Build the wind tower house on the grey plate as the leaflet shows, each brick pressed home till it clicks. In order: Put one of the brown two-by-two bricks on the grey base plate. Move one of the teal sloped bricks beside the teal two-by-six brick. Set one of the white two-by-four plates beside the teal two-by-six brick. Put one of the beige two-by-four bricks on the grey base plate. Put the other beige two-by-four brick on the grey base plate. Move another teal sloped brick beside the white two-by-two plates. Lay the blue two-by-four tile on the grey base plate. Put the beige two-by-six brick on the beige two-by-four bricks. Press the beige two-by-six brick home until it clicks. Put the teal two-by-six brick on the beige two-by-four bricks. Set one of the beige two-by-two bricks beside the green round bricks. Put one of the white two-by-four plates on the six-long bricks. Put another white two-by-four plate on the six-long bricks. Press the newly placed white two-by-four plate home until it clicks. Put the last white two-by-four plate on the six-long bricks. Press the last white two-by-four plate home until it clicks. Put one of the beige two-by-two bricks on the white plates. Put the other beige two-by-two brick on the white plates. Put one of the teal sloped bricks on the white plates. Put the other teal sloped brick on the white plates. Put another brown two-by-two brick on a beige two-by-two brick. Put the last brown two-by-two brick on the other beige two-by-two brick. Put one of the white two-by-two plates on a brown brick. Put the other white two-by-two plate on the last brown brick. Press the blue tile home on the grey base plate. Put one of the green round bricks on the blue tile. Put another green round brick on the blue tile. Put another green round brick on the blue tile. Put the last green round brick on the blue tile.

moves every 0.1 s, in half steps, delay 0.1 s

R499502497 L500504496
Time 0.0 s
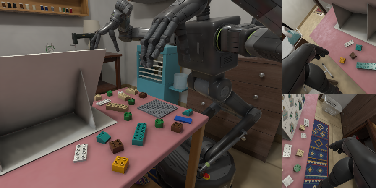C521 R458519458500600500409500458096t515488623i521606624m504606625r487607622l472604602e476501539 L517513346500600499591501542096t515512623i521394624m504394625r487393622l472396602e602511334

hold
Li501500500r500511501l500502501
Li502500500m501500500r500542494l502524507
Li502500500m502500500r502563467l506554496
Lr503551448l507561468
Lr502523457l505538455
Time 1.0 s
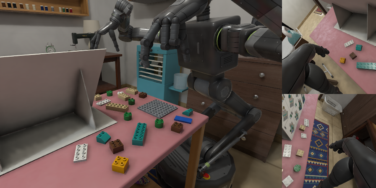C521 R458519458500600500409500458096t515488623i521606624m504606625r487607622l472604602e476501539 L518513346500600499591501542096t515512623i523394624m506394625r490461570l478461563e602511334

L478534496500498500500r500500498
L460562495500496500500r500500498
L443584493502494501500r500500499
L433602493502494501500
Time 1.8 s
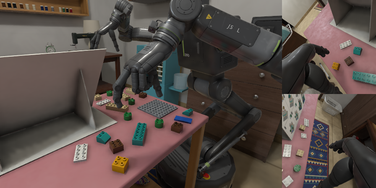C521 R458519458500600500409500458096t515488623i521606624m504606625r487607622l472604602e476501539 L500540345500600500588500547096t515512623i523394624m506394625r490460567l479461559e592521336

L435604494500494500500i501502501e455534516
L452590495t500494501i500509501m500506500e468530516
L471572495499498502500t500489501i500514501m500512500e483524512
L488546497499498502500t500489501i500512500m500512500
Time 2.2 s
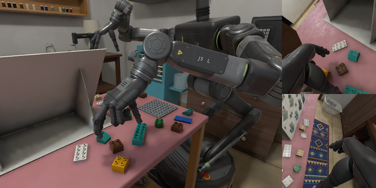C521 R458519458500600500409500458096t515488623i521606624m504606625r487607622l472604602e476501539 L487560344501600500586499550096t515511623i524398625m506395625r490460567l479461559e584529340

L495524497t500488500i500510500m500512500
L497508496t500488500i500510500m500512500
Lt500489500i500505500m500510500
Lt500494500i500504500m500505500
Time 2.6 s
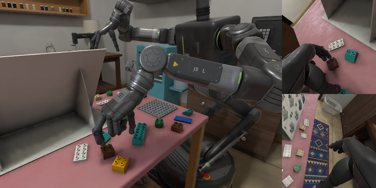C521 R458519458500600500409500458096t515488623i521606624m504606625r487607622l472604602e476501539 L486565344500600500586500551067t515495624i523414626m506411625r490460567l479461559e583532341

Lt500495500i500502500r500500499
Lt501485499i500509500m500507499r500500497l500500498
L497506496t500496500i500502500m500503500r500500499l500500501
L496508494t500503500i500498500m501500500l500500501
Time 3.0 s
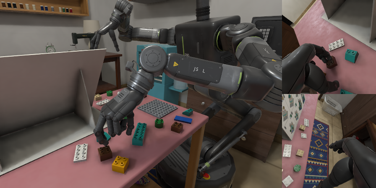C521 R458519458500600500409500458096t515488623i521606624m504606625r487607622l472604602e476501539 L486565344500600500586500551055t515488624i523418626m506417625r490460566l479461559e583531341

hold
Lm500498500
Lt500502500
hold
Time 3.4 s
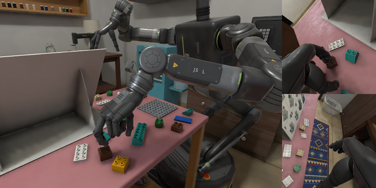C521 R458519458500600500409500458096t515488623i521606624m504606625r487607622l472604602e476501539 L486566343500600500586500551055t515488624i523418626m506418625r490460566l479461560e583532341

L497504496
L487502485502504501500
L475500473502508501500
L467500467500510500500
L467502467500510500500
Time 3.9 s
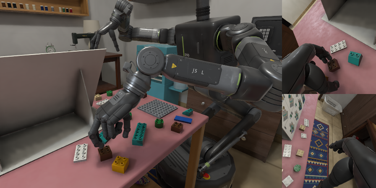C521 R458519458500600500409499458096t515488623i521606624m504606625r487607622l472604602e476501539 L482565340500600501588500548055t515488624i523418626m506418625r490460566l479461560e582531341

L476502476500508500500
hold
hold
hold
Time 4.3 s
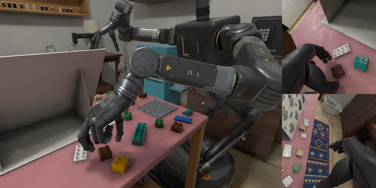C521 R458519458500600500409500458096t515488623i521606624m504606625r487607622l472604602e476501539 L479565337500600500590500544055t515488624i523418626m506418625r490460566l479461560e578531342

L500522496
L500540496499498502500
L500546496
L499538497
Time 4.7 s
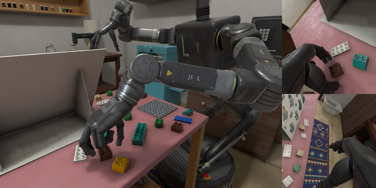C521 R458519458500600500409499458096t515488623i521606624m504606625r487607622l472604602e476501539 L479568337500600500590500544055t515488624i523418626m506418625r490460566l479461560e579532342

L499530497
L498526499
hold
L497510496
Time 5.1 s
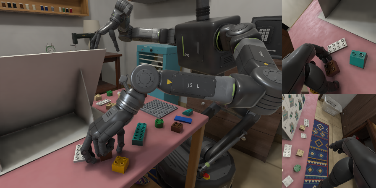C521 R458519458500600500409499458096t515488623i521606624m504606625r487607622l472604602e476501539 L479574337499600500589501545056t515489624i523418626m506418625r490460566l479461560e579535343

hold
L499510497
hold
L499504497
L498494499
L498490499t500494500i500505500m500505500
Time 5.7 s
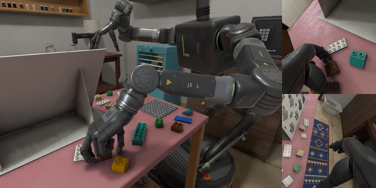C521 R458519458500600500409500458096t515488623i521606624m504606625r487607622l472604602e476501539 L479574337499600500589501545056t515489624i523417626m506418625r490460566l479461560e579535343

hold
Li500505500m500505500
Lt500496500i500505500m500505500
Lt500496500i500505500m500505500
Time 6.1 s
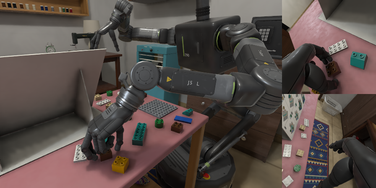C521 R458519458500600500409500458096t515488623i521606624m504606625r487607622l472604602e476501539 L479572337499600500589501545046t515484624i523422626m506423625r490460566l479461560e579534343

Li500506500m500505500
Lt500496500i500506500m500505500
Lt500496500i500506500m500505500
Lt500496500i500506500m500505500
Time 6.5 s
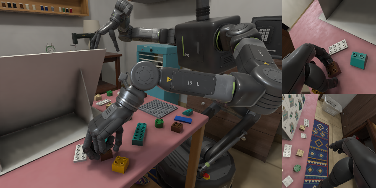C521 R458519458500600500409500458096t515488623i521606624m504606625r487607622l472604602e476501539 L479572337499600500589501545035t515480624i523429626m506429625r490460566l479461560e579534343

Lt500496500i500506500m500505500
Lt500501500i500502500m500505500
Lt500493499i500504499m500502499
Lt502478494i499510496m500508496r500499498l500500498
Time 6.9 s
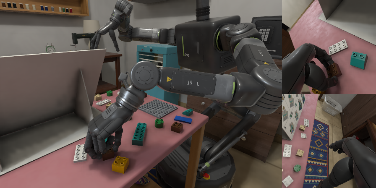C521 R458519458500600500409500458096t515488623i521606624m504606625r487607622l472604602e476501539 L479572337499600500589501545029t515478625i524434626m506434626r490460566l479461560e579534343

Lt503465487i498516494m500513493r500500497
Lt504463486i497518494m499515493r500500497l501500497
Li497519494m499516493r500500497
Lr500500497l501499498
